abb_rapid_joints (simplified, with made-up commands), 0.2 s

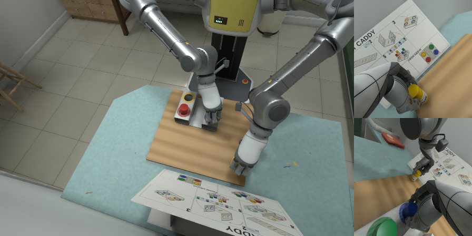R joints 108 39 -101 86 -93 42 -135, 662 39 848, 1 -1 -100, 86 50 0, 32, tips 15 26 134, 26 75 136, 7 74 136, -11 67 131. L joints 109 45 -122 84 86 -31 60, 822 172 844, 0 0 -100, -99 17 0, 31, tips 15 -27 134, 25 -75 136, 6 -73 136, -11 -72 131. Torso joints 520. Base. Camera 1074 78 1524, -45 -22 -86, -32 95 -7
T_ROB_R: MoveAbsJ [108.0,39.4,-101.1,86.0,-92.5,42.4,-134.5], v10, fine, tool0;
T_ROB_R: g_MoveTo 31.8;
T_ROB_R: Set_thumb [14.5,26.0,134.1];
T_ROB_R: Set_index [25.5,74.5,135.6];
T_ROB_R: Set_middle [6.5,73.5,135.7];
T_ROB_R: Set_ring [-11.2,66.9,131.3];
T_ROB_L: MoveAbsJ [109.2,45.3,-122.3,83.6,85.9,-30.7,59.9], v10, fine, tool0;
T_ROB_L: g_MoveTo 31.1;
T_ROB_L: Set_thumb [14.6,-26.5,134.3];
T_ROB_L: Set_index [24.7,-74.9,135.6];
T_ROB_L: Set_middle [6.4,-72.8,135.8];
T_ROB_L: Set_ring [-11.2,-72.3,131.3];
Set_torso [519.8];
Set_base [0.0,0.0,0.0];

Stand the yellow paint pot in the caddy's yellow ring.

T_ROB_R: MoveAbsJ [108.1,39.6,-101.0,85.9,-92.1,42.6,-135.0], v20, fine, tool0;
T_ROB_R: g_MoveTo 34.5;
T_ROB_R: Set_thumb [14.5,24.0,134.1];
T_ROB_R: Set_index [25.5,76.5,135.6];
T_ROB_R: Set_middle [6.5,75.5,135.7];
T_ROB_R: Set_ring [-11.2,69.4,131.3];
T_ROB_L: MoveAbsJ [109.7,44.8,-123.5,83.3,86.8,-29.9,59.7], v30, fine, tool0;
T_ROB_L: g_MoveTo 14.7;
T_ROB_L: Set_thumb [15.6,-36.1,132.3];
T_ROB_L: Set_index [24.3,-68.6,134.6];
T_ROB_L: Set_middle [6.4,-71.4,134.7];
T_ROB_L: Set_ring [-11.2,-68.5,131.3];
Set_base [-0.1,0.0,0.0];
